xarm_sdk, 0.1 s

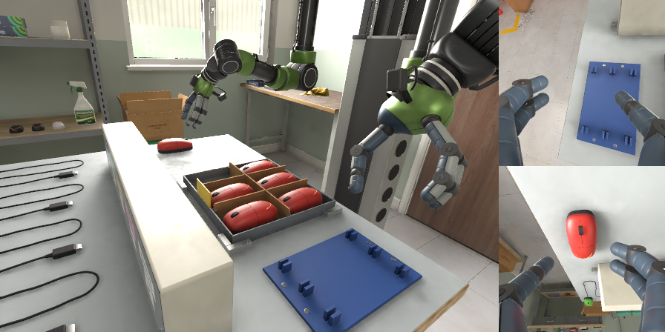R 506 -254 102, 46 -4 -88, 4 100 -3, 67, tips 0 -43 146, 12 42 147, -12 41 146. L 470 425 173, 58 30 -76, 10 -95 -30, 79, tips 0 49 146, 12 -48 146, -12 -48 147. Camera 791 585 333, -49 -77 -41, -85 52 4
right.set_servo_cartesian([506.0, -254.4, 101.6, -178.3, 27.8, 178.8])
right.set_gripper_position(453)
right.move_thumb(0.0, -42.7, 145.6)
right.move_index(11.5, 42.0, 146.6)
right.move_middle(-11.5, 41.5, 146.3)
left.set_servo_cartesian([470.2, 424.9, 172.8, -158.4, -35.3, -7.1])
left.set_gripper_position(536)
left.move_thumb(0.0, 48.8, 145.5)
left.move_index(11.5, -47.8, 146.5)
left.move_middle(-11.5, -47.6, 146.5)

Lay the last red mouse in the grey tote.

right.set_servo_cartesian([517.0, -254.5, 91.8, -178.9, 21.9, 178.5])
right.set_gripper_position(390)
right.move_thumb(0.0, -37.7, 145.6)
right.move_index(11.5, 38.0, 146.6)
right.move_middle(-11.5, 37.5, 146.3)
left.set_servo_cartesian([470.1, 425.1, 172.7, -158.4, -35.3, -7.1])
left.set_gripper_position(539)
left.move_thumb(0.0, 49.1, 145.5)
left.move_index(11.5, -48.4, 146.5)
left.move_middle(-11.5, -48.0, 146.5)
